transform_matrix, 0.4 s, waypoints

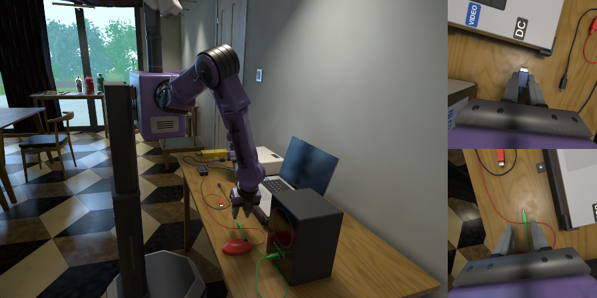R 246 -436 71, 8 37 -92, 98 -20 0, 36. L 431 -82 50, -3 -39 -92, -100 7 0, 20. Base. Camera -166 -1139 585, 41 86 -31, 91 -42 3
right matrix: 0.187 0.979 0.078 0.246 0.905 -0.203 0.375 -0.436 0.383 0.000 -0.924 0.071; gripper: 0.036
left matrix: -0.060 -0.998 -0.026 0.431 -0.919 0.065 -0.389 -0.082 0.390 0.000 -0.921 0.050; gripper: 0.020
base: 0.000 0.000 0.000

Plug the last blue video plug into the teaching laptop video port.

right matrix: 0.188 0.979 0.077 0.246 0.905 -0.203 0.375 -0.436 0.383 -0.001 -0.924 0.071
left matrix: -0.117 -0.992 -0.053 0.526 -0.915 0.128 -0.383 -0.114 0.387 0.003 -0.922 0.062; gripper: 0.000
